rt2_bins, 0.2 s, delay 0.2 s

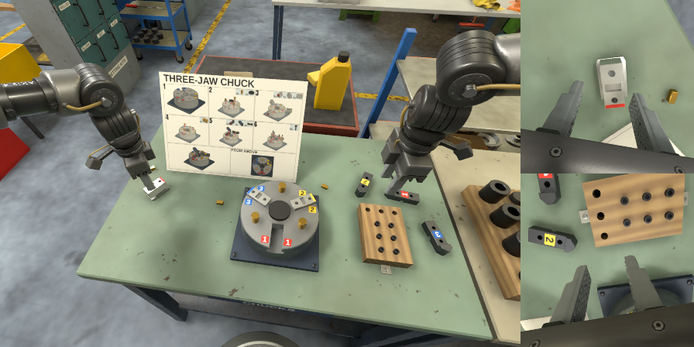R 480 -304 172, 0 0 -100, -100 9 0, 38. L 561 313 81, 0 0 -100, 88 48 0, 50. Base. Camera 126 0 652, 62 0 -78, -1 -100 0

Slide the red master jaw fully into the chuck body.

0 128 128 128 128 128 128 167 130 127 126 128 128 144 140 128 128 128
